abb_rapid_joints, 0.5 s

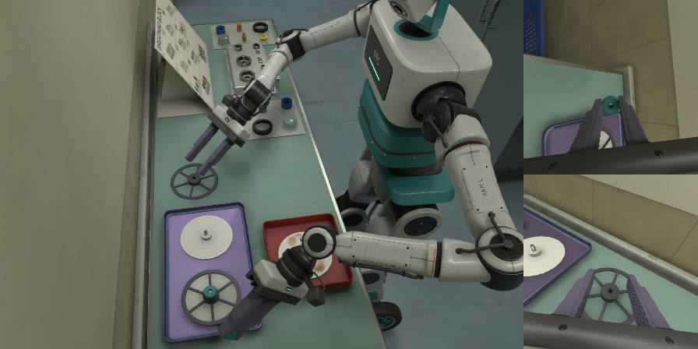R joints 60 20 -73 93 -155 52 46, 622 58 950, 70 45 -56, 54 -84 0, 56. L joints 23 87 -35 110 -146 52 152, 536 550 980, 70 36 -62, 62 13 78, 27. Torso joints 391. Camera 497 879 1813, -5 -66 -75, -100 8 0
T_ROB_R: MoveAbsJ [60.1,19.7,-73.5,92.8,-154.7,51.8,46.0], vmax, fine, tool0;
T_ROB_R: g_MoveTo 55.8;
T_ROB_L: MoveAbsJ [23.1,87.0,-35.3,110.1,-146.2,52.2,151.9], vmax, fine, tool0;
T_ROB_L: g_MoveTo 27.1;
Set_torso [391.4];

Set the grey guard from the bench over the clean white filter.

T_ROB_R: MoveAbsJ [59.7,19.4,-73.5,91.3,-154.9,51.0,45.8], vmax, fine, tool0;
T_ROB_L: MoveAbsJ [23.1,86.9,-35.3,110.1,-146.2,52.3,151.9], vmax, fine, tool0;
T_ROB_L: g_MoveTo 18.1;
